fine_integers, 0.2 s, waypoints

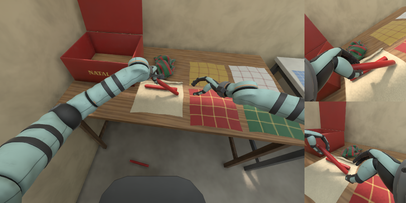R 541 -203 928, 13 69 -71, 99 -5 13, 42, tips 12 12 104, 18 66 105, 3 67 105. L 613 -26 917, 9 -30 -95, -99 11 -12, 17, tips 13 -23 104, 18 -53 105, 4 -53 105. Base. Head 0 46. Camera 138 -1 1362, 60 0 -80, 0 -100 0
54070,-20252,92827,-18177,-18205,-8709,4184,1238,1216,10419,1752,6639,10509,339,6680,10491,61299,-2568,91679,19641,-22311,4336,1715,1267,-2290,10434,1846,-5271,10538,400,-5260,10478,0,0,0,8,7992

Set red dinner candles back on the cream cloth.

54048,-20246,92851,-18179,-18207,-8704,4242,1255,1162,10376,1747,6628,10510,343,6687,10487,61227,-4380,93356,20336,-23250,2727,210,1384,-3749,10034,1757,-4265,10200,413,-4805,10279,8,19,1,4,7990
